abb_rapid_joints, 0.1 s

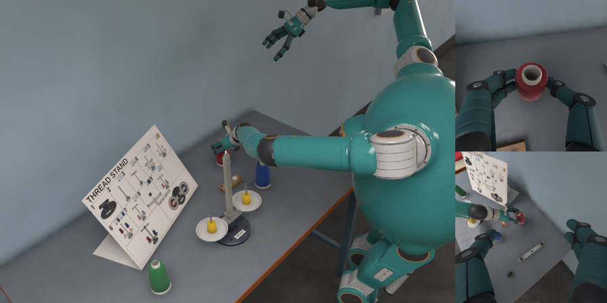R joints 127 97 -107 106 119 -44 80, 541 -294 434, 57 43 -70, 60 -80 0, 114, tips 0 -66 146, 12 65 147, -12 65 146. L joints 86 16 -90 52 -128 29 -41, 670 -84 84, 61 -37 -70, -52 -85 0, 42, tips 0 30 145, 12 -29 147, -12 -30 147. Torso joints 472. Base. Camera 31 1092 1088, 37 -70 -61, -90 -43 -5
T_ROB_R: MoveAbsJ [126.5,96.8,-107.0,105.8,118.5,-43.7,80.4], vmax, fine, tool0;
T_ROB_R: g_MoveTo 114.0;
T_ROB_R: Set_thumb [0.0,-66.4,145.6];
T_ROB_R: Set_index [11.5,64.7,146.5];
T_ROB_R: Set_middle [-11.5,64.7,146.4];
T_ROB_L: MoveAbsJ [85.6,15.9,-90.3,52.2,-128.1,28.9,-40.9], vmax, fine, tool0;
T_ROB_L: g_MoveTo 41.9;
T_ROB_L: Set_thumb [0.0,29.8,145.2];
T_ROB_L: Set_index [11.5,-28.9,146.5];
T_ROB_L: Set_middle [-11.5,-29.5,146.5];
Set_torso [472.3];
Set_base [0.0,0.0,0.0];

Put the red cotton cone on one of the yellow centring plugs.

T_ROB_R: MoveAbsJ [126.5,96.8,-107.0,105.9,118.5,-43.6,80.4], vmax, fine, tool0;
T_ROB_R: g_MoveTo 114.3;
T_ROB_R: Set_thumb [0.0,-67.1,145.6];
T_ROB_R: Set_index [11.5,64.6,146.3];
T_ROB_R: Set_middle [-11.5,64.4,146.3];
T_ROB_L: MoveAbsJ [88.0,18.5,-90.0,56.6,-127.2,31.3,-39.8], vmax, fine, tool0;
T_ROB_L: g_MoveTo 26.9;
T_ROB_L: Set_thumb [0.0,16.0,141.4];
T_ROB_L: Set_index [11.5,-18.2,143.7];
T_ROB_L: Set_middle [-11.5,-18.7,144.5];
